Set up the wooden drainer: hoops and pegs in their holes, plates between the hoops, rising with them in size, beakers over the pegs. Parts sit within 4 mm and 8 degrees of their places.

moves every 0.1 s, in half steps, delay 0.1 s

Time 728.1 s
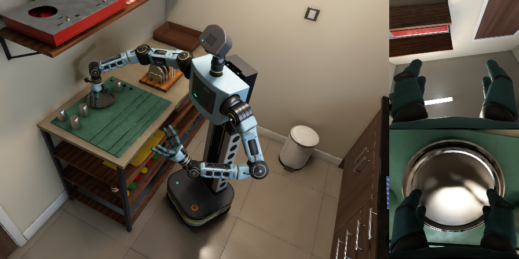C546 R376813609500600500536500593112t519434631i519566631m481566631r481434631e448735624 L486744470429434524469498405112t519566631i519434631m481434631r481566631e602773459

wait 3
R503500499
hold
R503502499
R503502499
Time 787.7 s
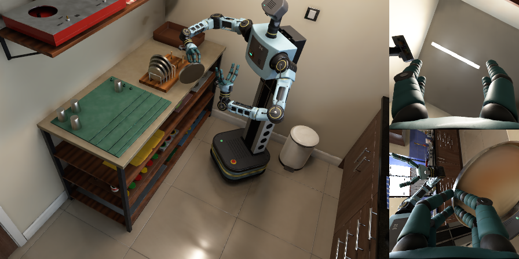C546 R527764662539539417464590526000t519493630i519506630m481506631r481493630e563737759 L567725594493404527421489439112t519566631i519434631m481434631r481566631e639764548

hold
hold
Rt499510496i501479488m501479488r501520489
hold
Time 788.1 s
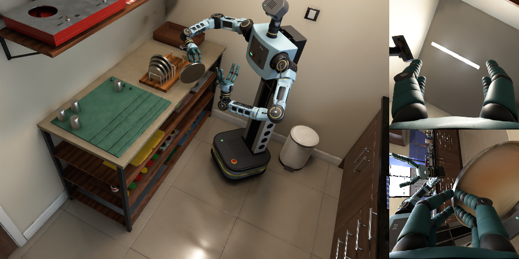C546 R527764662539539417465590526000t519493630i519506630m481506631r481493630e563737759 L566726593493404527421489439112t519566631i519434631m481434631r481566631e639764547

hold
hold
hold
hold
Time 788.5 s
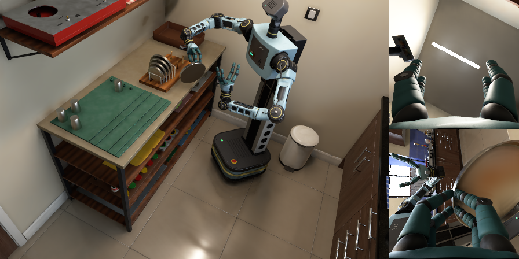C546 R528764662539539417464590526000t518493630i519506630m481506631r481493630e563736759 L567725594493404527421489439112t519566631i519434631m481434631r481566631e639764547

hold
hold
R498486518499510497500 L495510522492500491500
R492472537498520493500 L484524543485500483500
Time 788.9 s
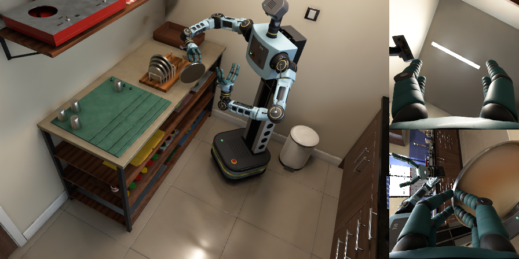C546 R528764662539539417465590526000t518493630i519506630m481506631r481493630e564736760 L567725594493404527421489439112t519566631i519434631m481434631r481566631e639764547

R485456560497532489500 L472538567477500474500
R480444576497538484500 L468548582472498470500
R478438583497544482500 L463556589469498467500
R477436585495546482500 L461564590465498464500
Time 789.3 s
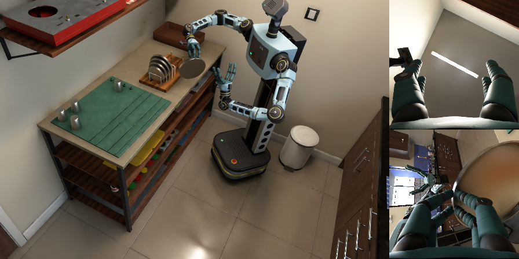C546 R525757672526536410476592530000t518493630i519506630m481506631r481493630e573728769 L562732605480410539420492440112t519566631i519434631m481434631r481566631e639765549

R477436585495546482500 L459568588465496464500e491502503
R473436584495546484500 L459570588463496463500
R462440574494544486500 L459572588463494465500
R445446562493542489500 L458574585463494465500
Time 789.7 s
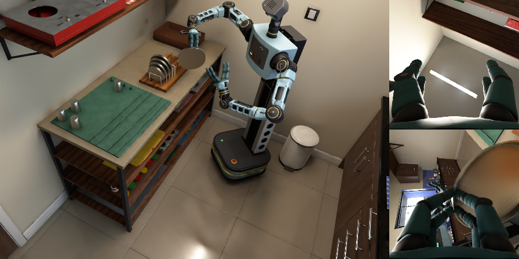C546 R519745688501531405496595531000t518493630i519506630m481506631r481493630e585716775 L554745622460427556420497440112t519566631i519434631m481434631r481566631e637766550

R416454540492540493500 L455578582463494465500
R392462522488538498500 L454580580463494465500
R373466510487536502500 L450578577462492467500
R367468504486536504500 L449578574462492467500
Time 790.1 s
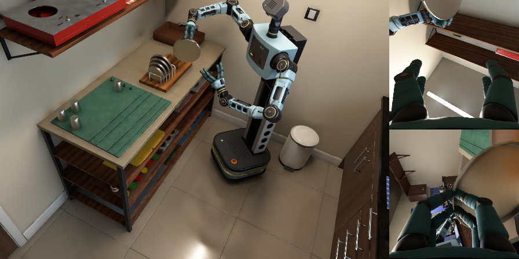C546 R505739693484527405504596527000t518493630i519506630m481506631r481493630e583718774 L547757634448446566422499437112t519566631i519434631m481434631r481566631e634769553

R365470501486536504500 L448576572462490467500e466512527
R370474499486536504500 L448574570462490467500
R389486492488530505500 L447572567463490465500
R415500483492522504500 L446568565463490465500
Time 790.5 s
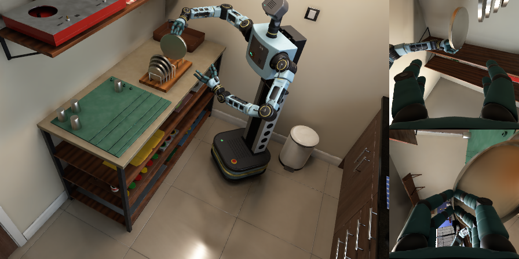C546 R482734694465519408507598518000t518493630i519506630m481506631r481493630e573727769 L537770647437470572425499434112t519566631i519434631m481434631r481566631e628772559

R448510479495514503500 L445564562463490465500
R473512481 L447558561463490465500
R490508486 L448552559465490464500
L450546560466490462500
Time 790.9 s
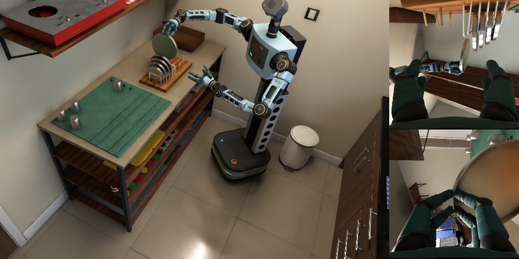C546 R472736692458516411507599515000t518493630i519506630m481506631r481493630e568730765 L528781657430498572429498430112t519566631i519434631m481434631r481566631e623775569

L453538561468490461500
L458530560468490461500
L467520557474492464500
L477510547478494470500
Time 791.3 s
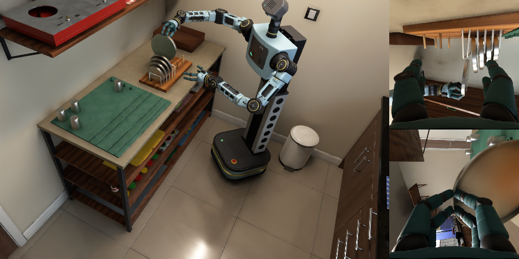C546 R472736692458516411507599515000t518493630i519506630m481506631r481493630e568730765 L519789669430528565432501426112t519566631i519434631m481434631r481566631e615777582

L488504530485496481500e469492545
L497500516e483496526
Le494498513
hold
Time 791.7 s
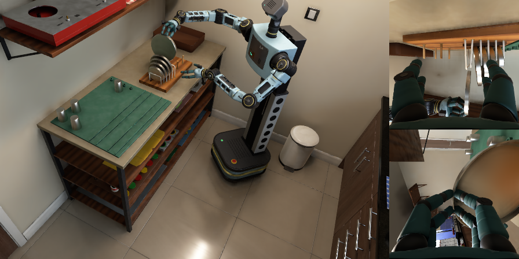C546 R472736691458516411507599515000t518493630i519506630m481506631r481493630e568730765 L517790673431538562434501425112t519566631i519434631m481434631r481566631e612776587

hold
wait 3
L502496501
hold
hold
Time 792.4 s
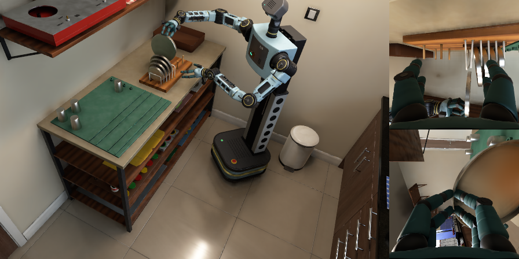C546 R472736691458516411507599515000t518493630i519506630m481506631r481493630e568730765 L517790673431539562434501425112t519566631i519434631m481434631r481566631e611776587

L503498499
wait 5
R505500497
R504502495
R502506492501500498500
R501508492
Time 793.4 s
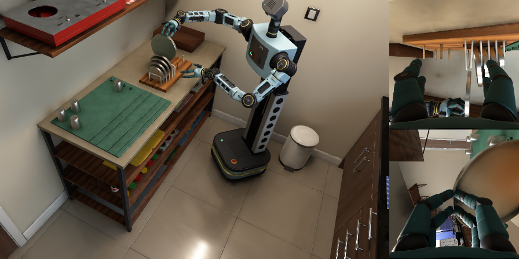C546 R472737691458516411507599515000t518493630i519506630m481506631r481493630e568731765 L517790673431539562434501425112t519566631i519434631m481434631r481566631e611776587

R501510492503500499500t500511495i501480488m501479488
R501510492503500499500
R502508492
R504506495
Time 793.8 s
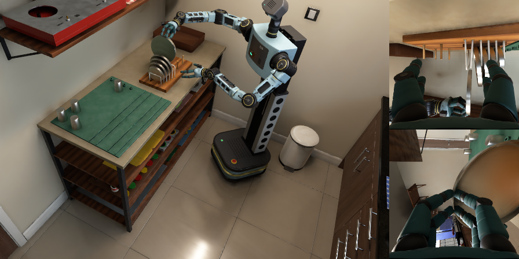C546 R471739690458518411508598516000t519493630i519506630m481506631r481493630e567731764 L517790673431539562434501425112t519566631i519434631m481434631r481566631e611776587

R503506497
R503506497
R503506499
R504506499
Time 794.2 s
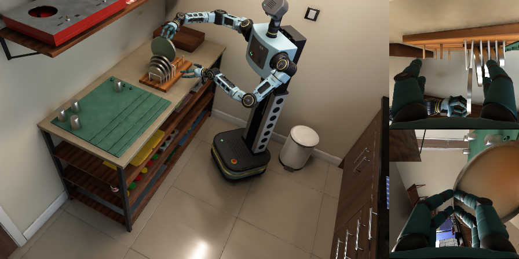C546 R471741690458518411508598516000t519493630i519506630m481506631r481493630e567732764 L517790673431539562434501425112t519566631i519434631m481434631r481566631e611776587

R504504499
hold
R504500499
R506498502
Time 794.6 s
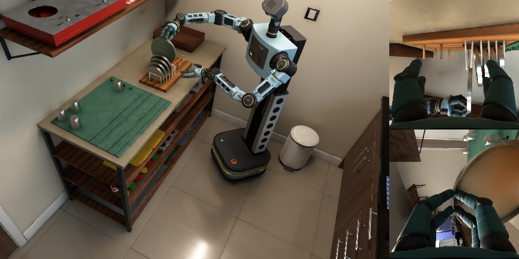C546 R471742690458518411508598516000t519493630i519506630m481506631r481493630e567732764 L517790673431539562434501425112t519566631i519434631m481434631r481566631e611776587

R507498504
R508498507
R508498507
R508496507
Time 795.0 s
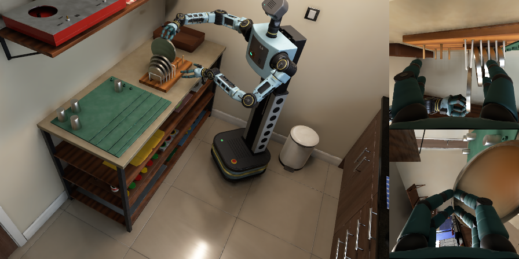C546 R472742691458518411508598516000t519493630i519506630m481506631r481493630e568732764 L517790673431539562434501425112t519566631i519434631m481434631r481566631e611776587

R506496506
hold
R504498501
R504500499
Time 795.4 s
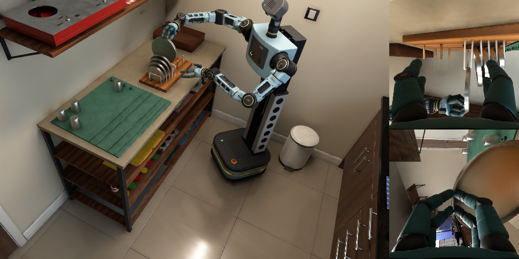C546 R472742692458518411508598516000t519493630i519506630m481506631r481493630e568731765 L517790673431539562434501425112t519566631i519434631m481434631r481566631e611776587

R504504499
R504506499
R504506499
R503506499
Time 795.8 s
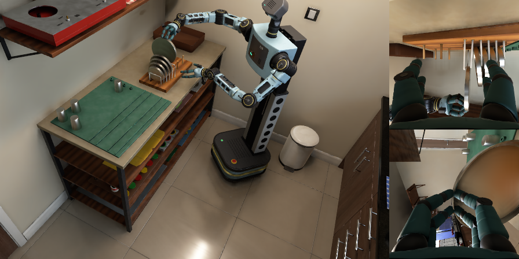C546 R472743692458518411508598516000t519493630i519506630m481506631r481493630e569732765 L517790673431539562434501425112t519566631i519434631m481434631r481566631e611776587

R503506499
R503508499
R504506499
hold
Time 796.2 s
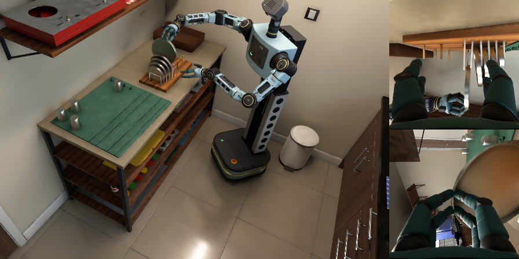C546 R472745692458518411508598516000t519493630i519506630m481506631r481493630e568732765 L517790673431539562434501425112t519566631i519434631m481434631r481566631e611776587

hold
hold
R503508497
R503518497
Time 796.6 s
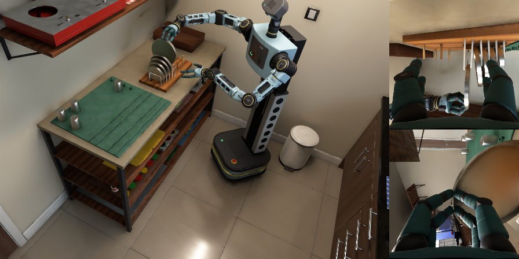C546 R472745692458518411508598516000t519493630i519506630m481506631r481493630e568732765 L517790673431539562434501425112t519566631i519434631m481434631r481566631e611776587

R504532495
R503540497
R503552497e494514492
R505560497
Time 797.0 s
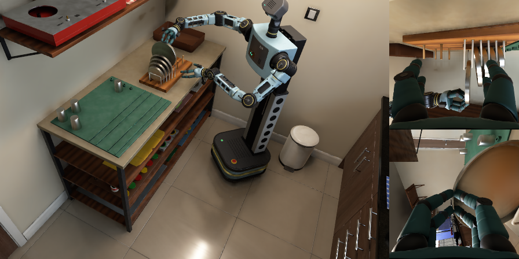C546 R472752691458518411509598516000t519493630i519506630m481506631r481493630e568734764 L517790673431539562434501425112t519566631i519434631m481434631r481566631e611776587

R505562497500500500500
R504558499
R503544499
R503530499
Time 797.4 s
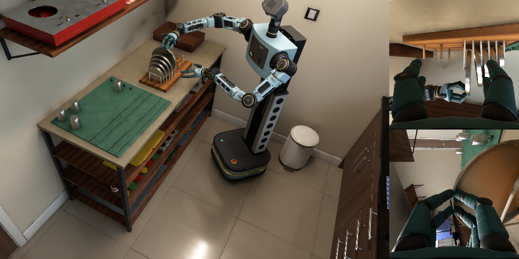C546 R472762691458518411509598516000t519493630i519506630m481506631r481493630e567738763 L517790673431539562434501425112t519566631i519434631m481434631r481566631e611776587

R504518499
R505510497
hold
hold
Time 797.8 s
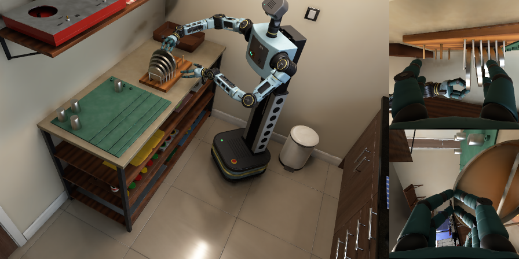C546 R472764691458518411509598516000t519493630i519506630m481506631r481493630e567739762 L517790673431539562434501425112t519566631i519434631m481434631r481566631e611776587

R504500499
hold
hold
Rt499508497i501485492m501484492r501516492
Rt499506498i501488494m501487494r501513494
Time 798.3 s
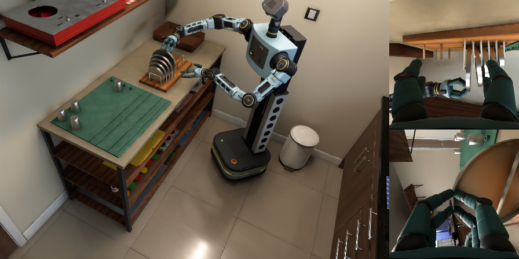C546 R472765691458518411508598516000t518492631i519506630m481506631r481493630e567739762 L517790673431539562434501425112t519566631i519434631m481434631r481566631e611776587

Rt500505498i501491495m501490495r501510495
Rt500504499i501493497m501491496r501509496
Ri501494497m501493496r501507496
Rt500503499i501495498m501494497r501507497
Ri501495498m501494498r501506498
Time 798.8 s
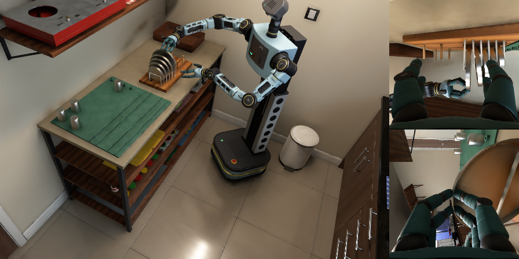C546 R472765691458518411508598516000t519491631i519506630m481507631r481492630e567739762 L517790673431539562434501425112t519566631i519434631m481434631r481566631e611776587

Ri501496498m501495498r501506498
Rt500503499i501496498m501495498r501505498
Ri501496499m501495498r501505498
R503498499i501496499m501495498r501505498
Ri501496498m501495498r501505498
Ri501496498m501495498r501505498
hold
Rt500502499i501498499m501497499r501503499
Rt500501500i500499500m500499500r500501500
Rt500498500i500502500m500502500r500498500
Rt500496500i500504500m500504500r500496500
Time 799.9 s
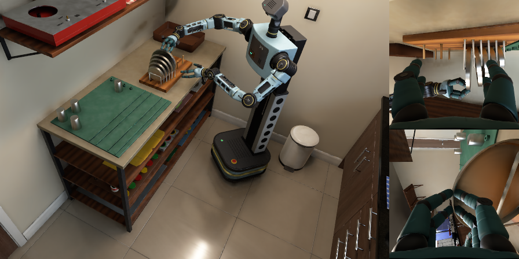C546 R472765691458518411509598516000t519491631i519507631m481508631r481491631e567739762 L517790673431539562434501425112t519566631i519434631m481434631r481566631e611776587

Rt500493500i500509500m500508500r500493500
Rt500494500m500507500r500493500
Rt500497500i500505500r500496500
hold
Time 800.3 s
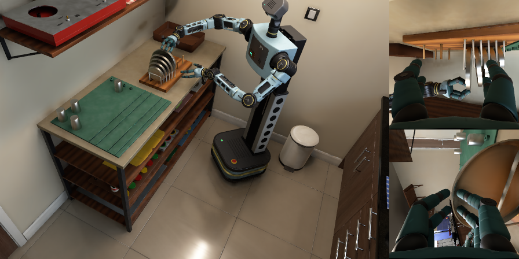C546 R472765691458518411509598516015t519484631i519515631m481515631r481485631e567739762 L517790673431539562434501425112t519566631i519434631m481434631r481566631e611776587

hold
hold
hold
R507498504
R509500511
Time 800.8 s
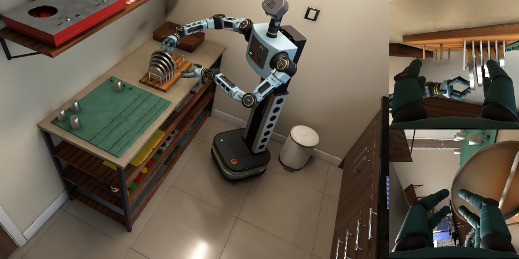C546 R472765691458518411509598516016t519484631i519516631m481516631r481484631e567739762 L517790673431539562434501425112t519566631i519434631m481434631r481566631e611776587

R514498521
R516490528
R520472536
R521454540
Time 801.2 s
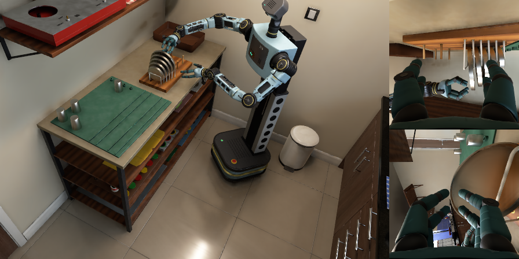C546 R474764695458518411509598516016t519484631i519516631m481516631r481484631e570736765 L517790673431539562434501425112t519566631i519434631m481434631r481566631e611776587

R520438538
R518434531
R513450519
hold
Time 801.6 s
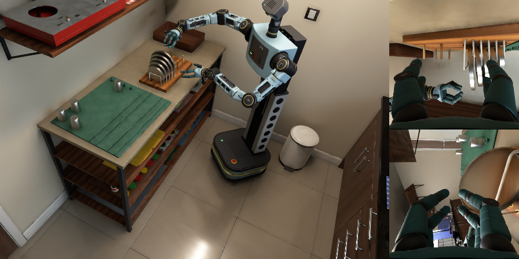C546 R477755701458518411509598516016t519484631i519516631m481516631r481484631e574730769 L517790673431538562434501425112t519566631i519434631m481434631r481566631e611776587

R504488501
hold
hold
hold
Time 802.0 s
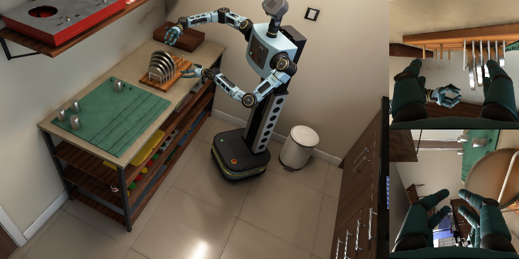C546 R477753702458518411509598516016t519484631i519516631m481516631r481484631e574730769 L517790673431539562434501425112t519566631i519434631m481434631r481566631e611776587

L511494466510496503500
L520488431520492509500
L529480396529488515500
L534472379531484520500
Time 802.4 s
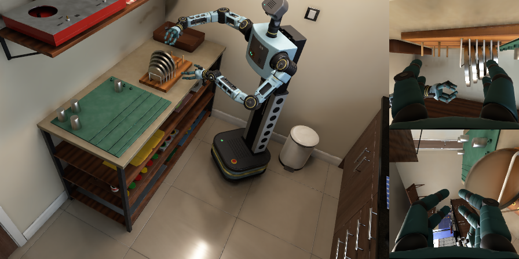C546 R477753702458518411509598516016t519484631i519516631m481516631r481484631e574730769 L519788662427528562437507423112t519566631i519434631m481434631r481566631e617778581

L541466372528482524500
R504498499 L544460374525480527500
L548452377522480530500
L551446380519482533500
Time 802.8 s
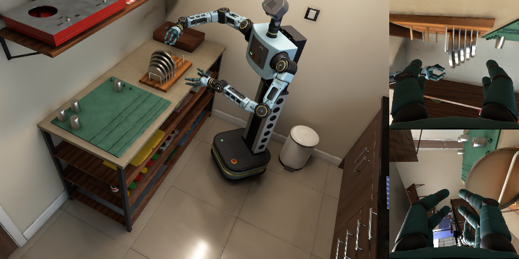C546 R477753702458518411509598516016t519484631i519516631m481516631r481484631e574730769 L526780641418509556445510417112t519566631i519434631m481434631r481566631e633780570

L554440383516482535500
L557434388514482536500
L561428395511482539500
L563422400510484541500
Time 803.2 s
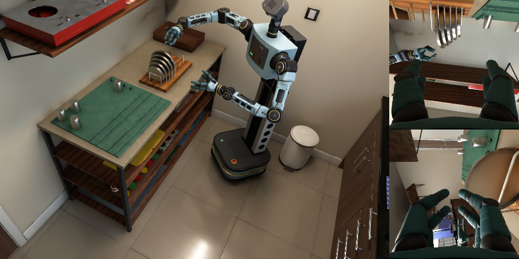C546 R477753701458518411509598516016t519484631i519516631m481516631r481484631e574730769 L534769622413488548451506413112t519566631i519434631m481434631r481566631e649779563

L566418405507484544500
L566414410506486546500e571478481
L567412416503486549500
L567412421503488551500
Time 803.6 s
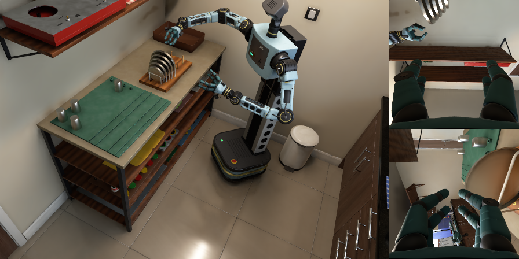C546 R477753702458518411509598516016t519484631i519516631m481516631r481484631e574730769 L543757609415468541457498410112t519566631i519434631m481434631r481566631e662776560

L568416425501490551500
L566422431499490550500
L562434436498492547500
L556448444499492544500
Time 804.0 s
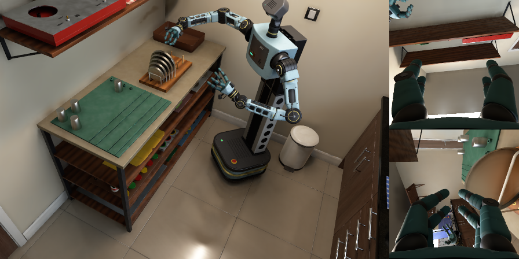C546 R477753701458518411509598516016t519484631i519516631m481516631r481484631e574730769 L554743598424446537464487408112t519566631i519434631m481434631r481566631e669772557

L539466462499494531500
L521482479
hold
L505496497501500504500
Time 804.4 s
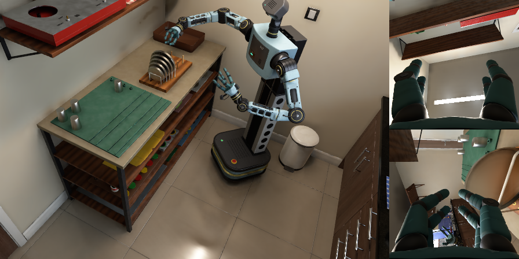C546 R477753701458518411509598516016t519484631i519516631m481516631r481484631e574730769 L558739593431437536468482407112t519566631i519434631m481434631r481566631e671771557

hold
L503500499
hold
hold
R504496495510496503500t500502500i500499500m500498500r500501500
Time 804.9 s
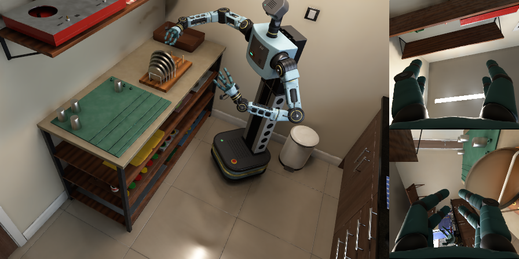C546 R477753701458518411509598516016t519484631i519516631m481516631r481484631e574730769 L558739593432436536468482407112t519566631i519434631m481434631r481566631e671771557

R504492489519492506500
R506490481530488512500
R507488477538486514500
R508486475541484515500
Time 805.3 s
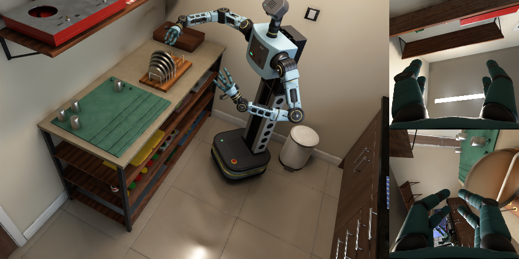C546 R477752700461526412504596527013t519486631i519515631m481514631r481485631e572730768 L558739593432436536468482407112t519566631i519434631m481434631r481566631e671771557

R508486473543482516500
R507486473543482516500
R507488473545482516500
R507490473545484518500
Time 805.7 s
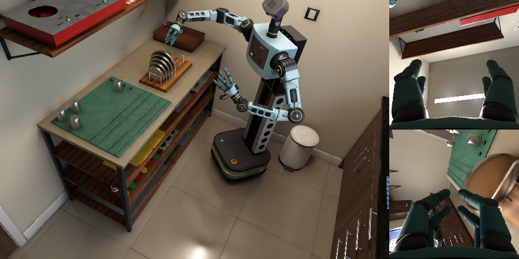C546 R479750695468547418490585552013t519486631i519515631m481514631r481485631e569729765 L558739593432436536468482407112t519566631i519434631m481434631r481566631e671771557

R508492473545484518500
R509494471545484518500
R509494471545482516500
R507494471545482516500
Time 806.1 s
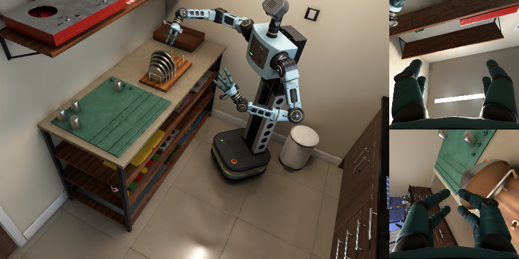C546 R479750691470562427479570568013t519486631i519515631m481514631r481485631e564729762 L558739593432436536468482407112t519566631i519434631m481434631r481566631e671771557

R507494471543482516500
R509496471543482516500
R509496471543484518500
R509496471545484518500
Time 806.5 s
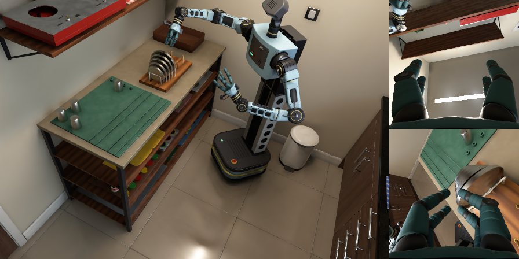C546 R480750686471576442465549580013t519486631i519515631m481514631r481485631e559728757 L558739593432436536468482407112t519566631i519434631m481434631r481566631e671771557

R509496471545482516500
R509496471545482516500
R509496471545482516500
R509496471545482518500
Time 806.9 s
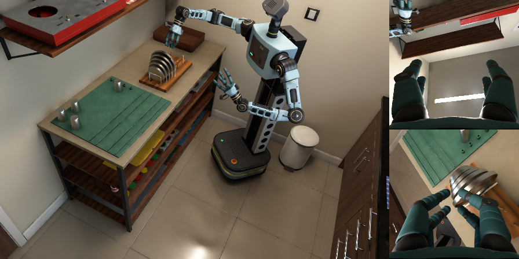C546 R481750682468586459454523586013t519486631i519515631m481514631r481485631e554727751 L558739593432436536468482407112t519566631i519434631m481434631r481566631e671771557

R509496471543484518500
R511498472543484516500
R512498470543482516500e474478456
R510498470545482516500e477480455
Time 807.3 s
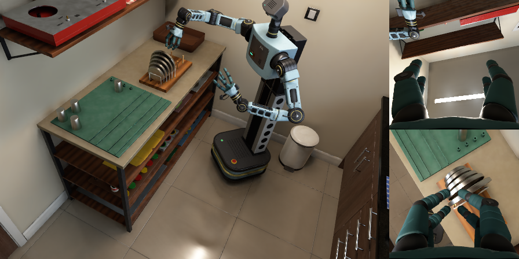C546 R482750678463590478444497583013t519486631i519515631m481514631r481485631e549724744 L558739593432436536468482407112t519566631i519434631m481434631r481566631e671771557

R510498470545482518500
R509500471545482518500
R511504472543482516500
R511516472543482516500
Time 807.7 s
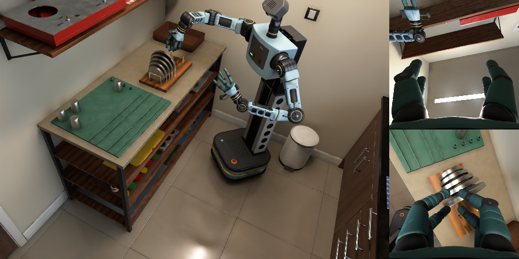C546 R483750673456590498438471573013t519486631i519515631m481514631r481485631e546722737 L558739593432436536468482407112t519566631i519434631m481434631r481566631e671771557

R511526472543484516500
R509538471545484518500
R509544471545482518500
R510548474543482516500
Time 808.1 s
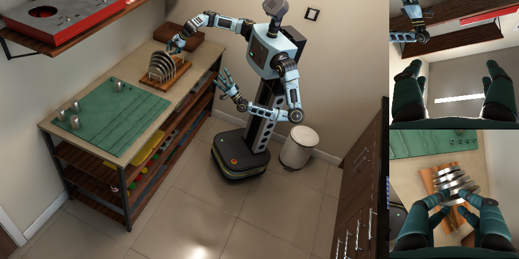C546 R484755669447584515435449556013t519486631i519515631m481514631r481485631e543722729 L558739593432436536468482407112t519566631i519434631m481434631r481566631e671771557

R508548475541482515500
R502548482536486513500
R495546490528488511500
R490536497517492507500
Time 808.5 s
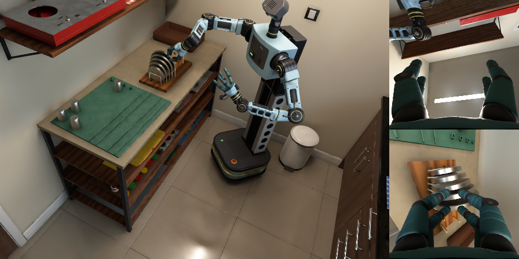C546 R484764665438573529435432534013t519486631i519515631m481514631r481485631e542724722 L558739592432436536468482407112t519566631i519434631m481434631r481566631e671771557

R491526503509496505500
R492514504
hold
hold
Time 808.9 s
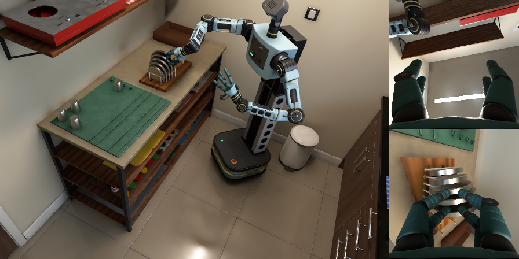C546 R482767665436570531436429530013t519486631i519515631m481514631r481485631e542725721 L558739593432436536468482407112t519566631i519434631m481434631r481566631e671771557

hold
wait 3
R501500504
hold
hold
